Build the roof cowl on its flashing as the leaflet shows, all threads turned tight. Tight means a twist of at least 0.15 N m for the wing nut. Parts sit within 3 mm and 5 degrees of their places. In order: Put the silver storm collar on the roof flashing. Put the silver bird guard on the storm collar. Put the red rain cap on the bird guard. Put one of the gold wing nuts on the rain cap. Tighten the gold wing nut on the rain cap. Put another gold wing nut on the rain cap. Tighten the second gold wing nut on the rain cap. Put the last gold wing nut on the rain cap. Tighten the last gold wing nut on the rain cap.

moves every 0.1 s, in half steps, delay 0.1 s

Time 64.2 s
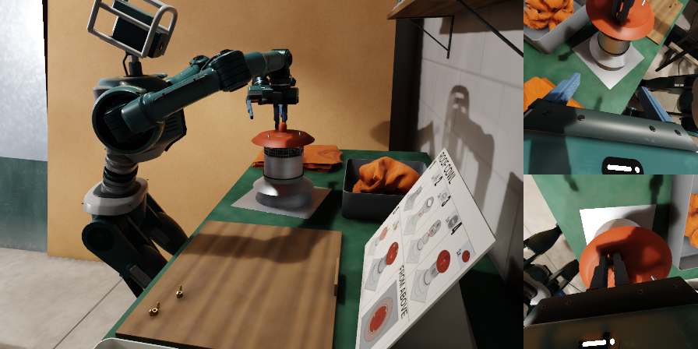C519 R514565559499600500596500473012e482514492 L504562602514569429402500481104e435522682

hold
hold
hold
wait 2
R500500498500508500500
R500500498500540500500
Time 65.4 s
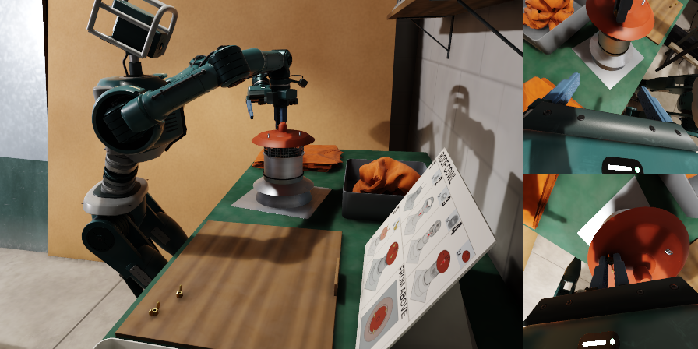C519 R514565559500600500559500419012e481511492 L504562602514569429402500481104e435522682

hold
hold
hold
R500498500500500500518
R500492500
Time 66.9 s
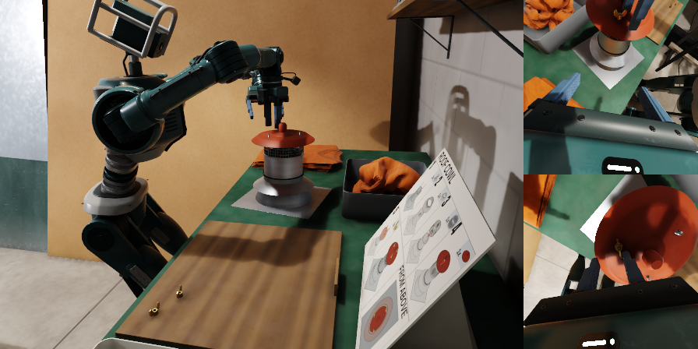C519 R508563560500600499556499417042e479508491 L504562602514569429402500481104e435522682

R490500530
R502500530500498500500
R520500529
R537502528
R539502518
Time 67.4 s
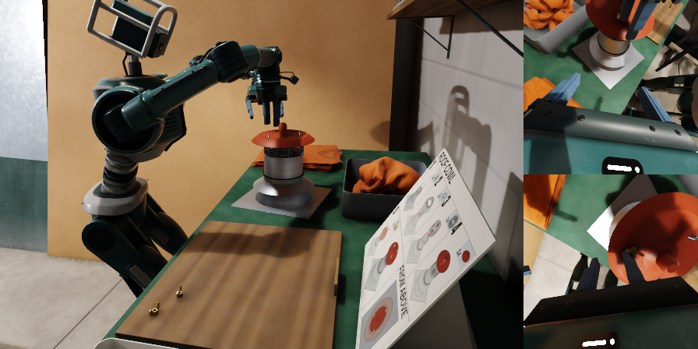C519 R508563568500600499557499418042e480509498 L504562602514569429402500481104e435522682

R532502500
R525500483
R519500475
R512500471
R500500470
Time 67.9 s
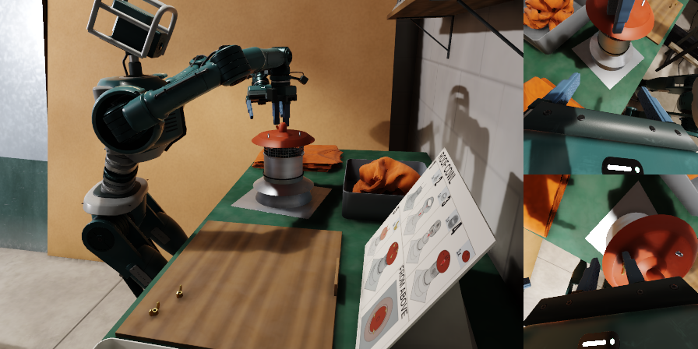C519 R515563567500600499557500418041e481511500 L504562602514569429402500481104e435522682

R478500471
R461500472e488482459
R461498482
R468498498
R475500515
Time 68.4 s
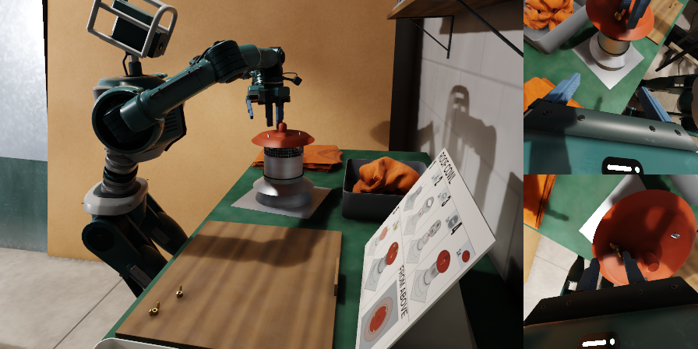C519 R508563560501600500557499418042e479508491 L504562602514569429402500481104e435522682

R481502525
R488500529
R502500532
R522500531
R539502528
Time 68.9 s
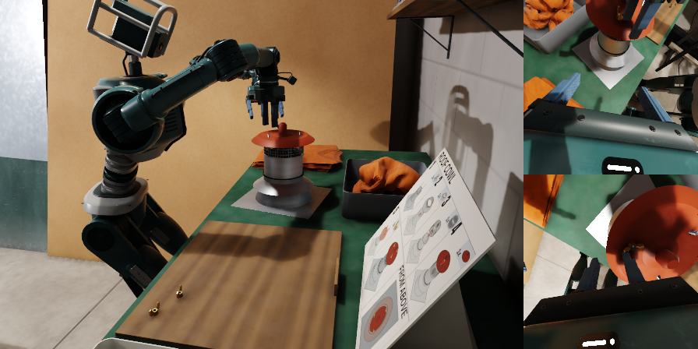C519 R506563566500600499557499418042e479508496 L504562602514569429402500481104e435522682

R539502518
R530500502
R525500483
R521500473
R512500471
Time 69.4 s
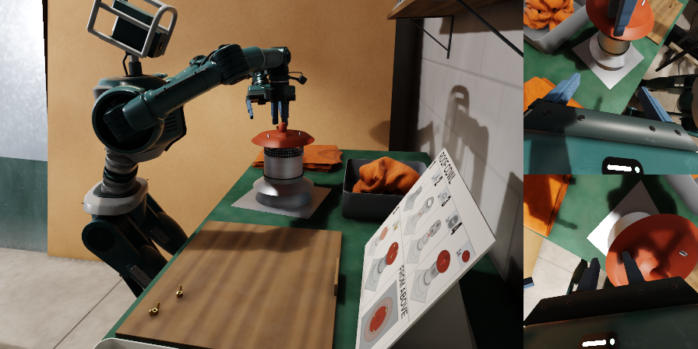C519 R515563567500600499557500418041e481510501 L504562602514569429402500481104e435522682

R498500472
R478500471
R462500470
R461500482
R470500500
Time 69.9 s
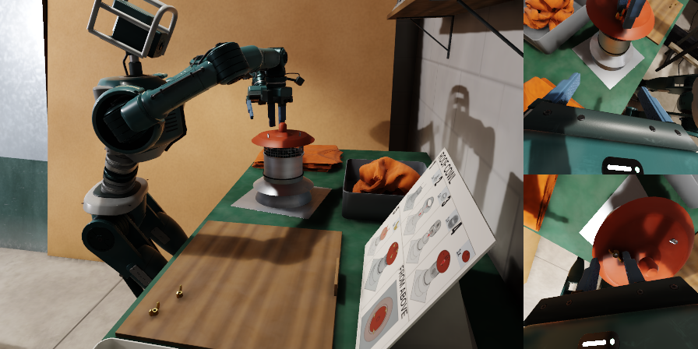C519 R511563560501600499557499418042e480509492 L505562602514569429402500481104e435522682

R477500517
R481500525
R488500529
R500500532
R520500531
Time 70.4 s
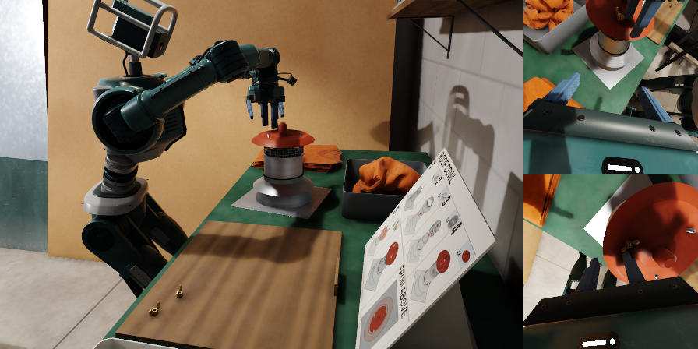C519 R505563565500600499557499418042e479508494 L504562602514569429402500481104e435522682

R537500528
R539500518
R532502500
R525502483
R521500475
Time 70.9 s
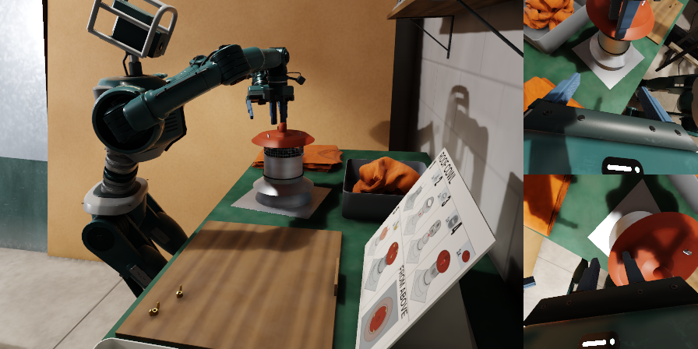C519 R513563569500600499557499418041e481511502 L504562602514569429402500481104e435522682

R511500473
R498500470
R478500469e490486461
R462500470
R461500484
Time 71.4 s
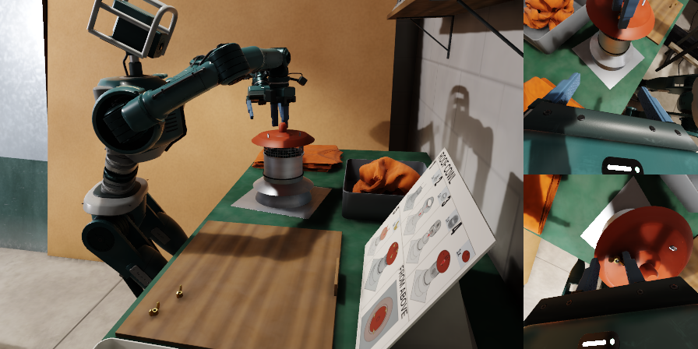C519 R513564561501600500557499418042e480510495 L505562602514569429402500481104e435522682

R470498500
R475500517
R481500525
R488500529
R500500530
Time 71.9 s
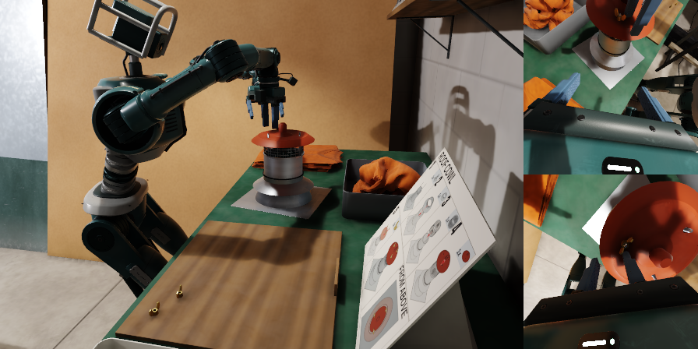C519 R505563563501600499557499418042e479508493 L505562602514569429402500481104e435522682

R522502531
R539502528
R539502518
R530500502
R525500483
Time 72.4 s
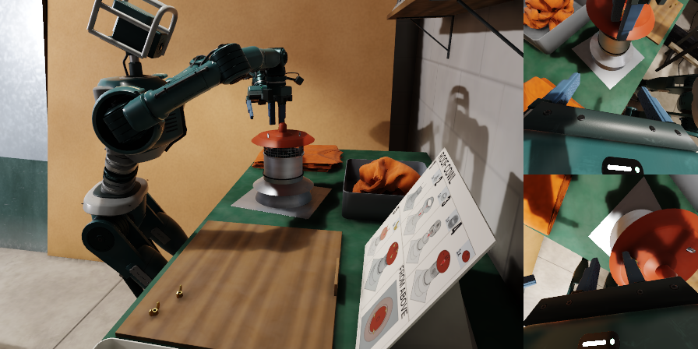C519 R512564570500600499557499418041e480510502 L505562602514569429402500481104e435522682

R521500473
R512500471
R500502472
R487500477
R483500481
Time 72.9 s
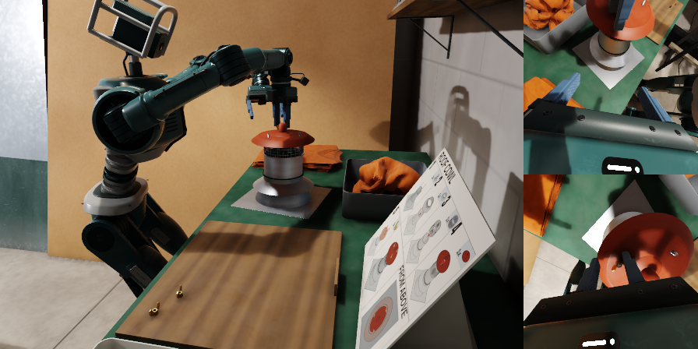C519 R515564563500600500557499418041e481511497 L505562602514569429402500481104e435522682

R491500481
R503500482
hold
R502500498
R500500500
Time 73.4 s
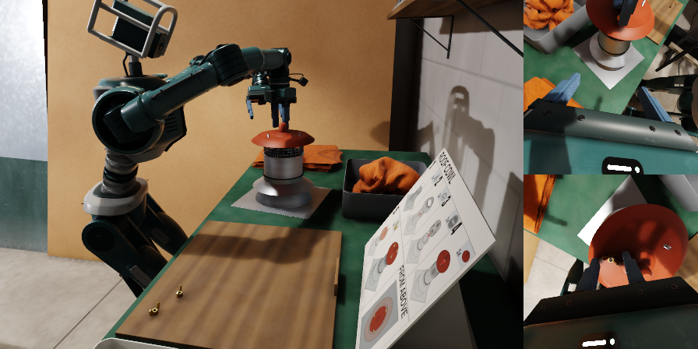C519 R514564559500600499557499418042e480510492 L505562602514569429402500481104e435522682

R500500500500500500471
hold
hold
hold
hold
hold
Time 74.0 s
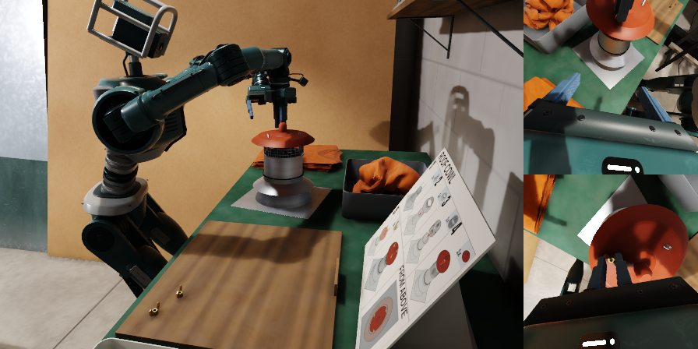C519 R514564559500600499557499418014e480510493 L504562602514569429402500481104e435522682

R500500500500516500500
R500500500500544500500
R500500500500564500500e492482504
R500500500500568500500
R500500500500554500500
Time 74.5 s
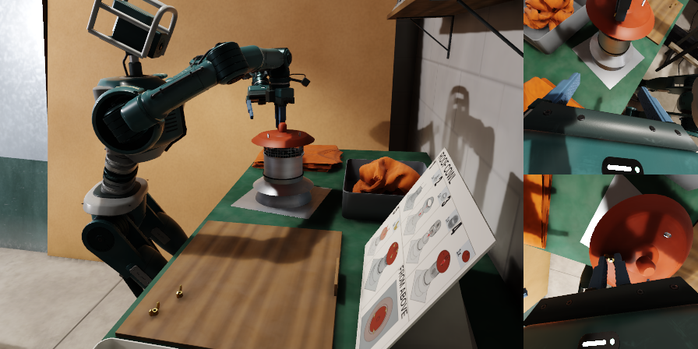C519 R514564559500600499532499405014e479508493 L505562602514569429402500481104e435522682

R500500500500526500500
hold
hold
R500500500500500500509
hold
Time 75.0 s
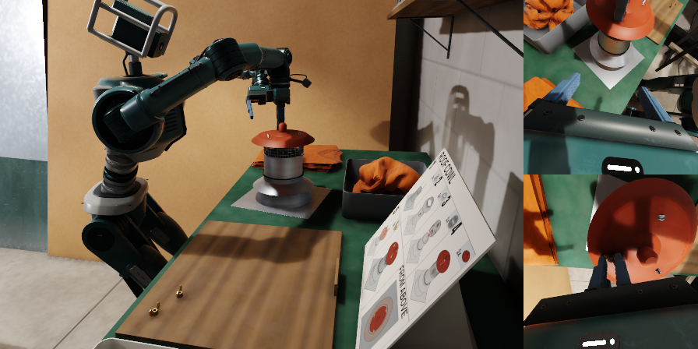C519 R514564559500600499509499400015e479507494 L504562602514569429402500481104e435522682

hold
hold
R500498500
R500488500
R500474498
R500454492
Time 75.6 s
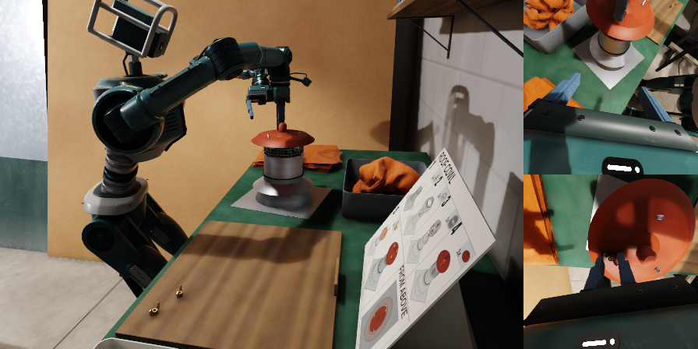C519 R514562559500600499508499400024e479507494 L505562602514569429402500481104e435522682

R501442476500504500510
R502452434500520500500
R502472396500536500514
R503492374500542500500
R503506370500542500500e461500400
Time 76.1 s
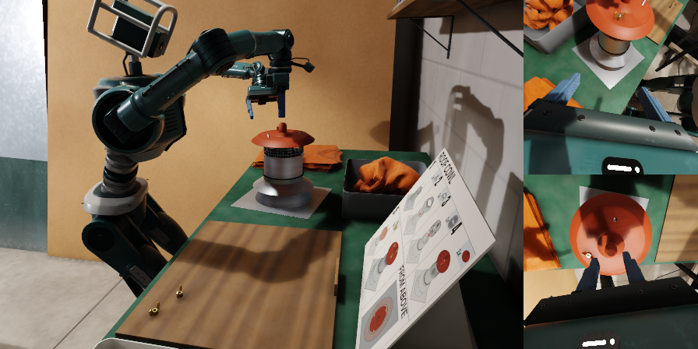C519 R514551545500600500494500400042e474502483 L504562602514569429402500481104e435522683

R501516368500538500500e457508404
R495524370498536500500e457518408
R485534373498534500500e453526409
R475542376500536500500e445532409
R466548382500540500500e438538415
